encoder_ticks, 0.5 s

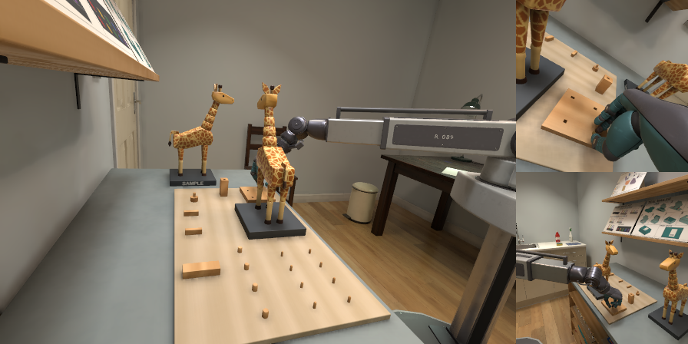R joints 18 85 145 26 -56 -36, 746 -139 55, -1 9 -100, 98 18 1, 14, tips 15 33 122, 24 62 123, 6 62 123, -9 31 78, -18 32 70. Torso joints 609. Camera 732 745 354, 4 -96 -28, -99 -7 10
2254,3013,145,2339,1416,1641,14,15,33,122,24,62,123,6,62,123,-9,31,78,-18,32,70,609

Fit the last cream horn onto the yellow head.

2254,3013,146,2339,1416,1640,4,15,37,123,24,57,122,6,55,123,-9,31,78,-18,32,70,609
